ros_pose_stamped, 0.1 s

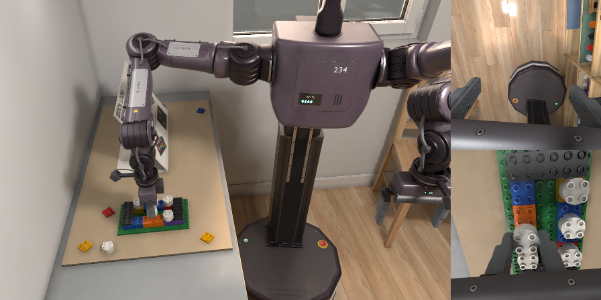R 303 -494 880, 0 0 -100, -98 -20 0, 30. L 508 142 1114, 0 0 -100, 0 -100 0, 110. Base. Camera 1065 -226 1730, -78 -4 -62, -6 100 0
right_pose: {position: {x: 0.3026, y: -0.4945, z: 0.8799}, orientation: {x: -0.773, y: 0.634, z: -0.001, w: 0.002}}
right_gripper: {position: 0.0303}
left_pose: {position: {x: 0.5078, y: 0.1422, z: 1.1140}, orientation: {x: -1.000, y: 0.000, z: 0.001, w: 0.001}}
left_gripper: {position: 0.1100}
base: {forward: 0.0000, left: 0.0000, turn_left: 0.000}

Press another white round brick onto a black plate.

right_pose: {position: {x: 0.3006, y: -0.4959, z: 0.8677}, orientation: {x: -0.768, y: 0.640, z: 0.000, w: 0.001}}
right_gripper: {position: 0.0004}
left_pose: {position: {x: 0.5089, y: 0.1419, z: 1.1134}, orientation: {x: -1.000, y: 0.000, z: 0.001, w: 0.001}}
